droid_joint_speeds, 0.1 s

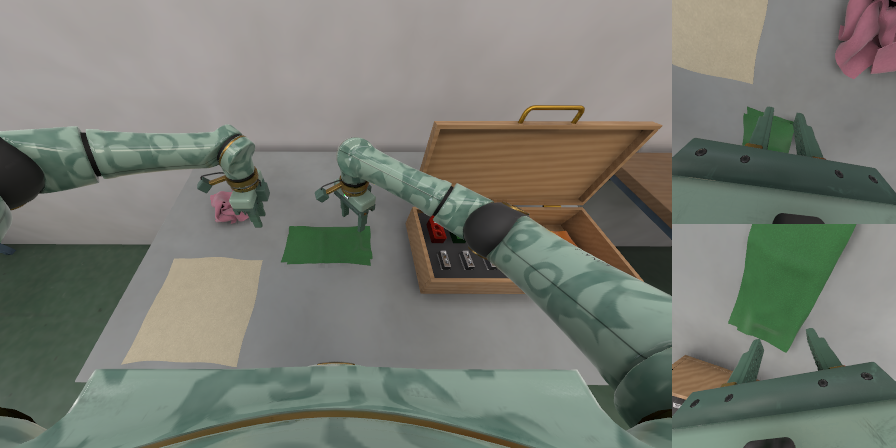R joints 63 8 -68 69 96 -119 -33, 503 -48 82, -5 -4 -100, 80 59 -6, 61. L joints 92 36 -109 88 -113 84 -63, 490 209 107, -6 0 -100, 100 -1 -6, 29. Torso joints 386. Base. Head 0 54. Camera 123 0 592, 58 0 -81, 0 -100 0

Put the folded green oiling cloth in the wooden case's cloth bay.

[-0.06, -0.05, -0.03, 0.13, -0.14, 0.05, -0.49, 0.42, 0.04, 0.38, -0.05, 0.46, -0.18, -0.12, 0.17, 0.69, 0.000, 0.000, 0.000, 0.00, 0.00, 0.00]
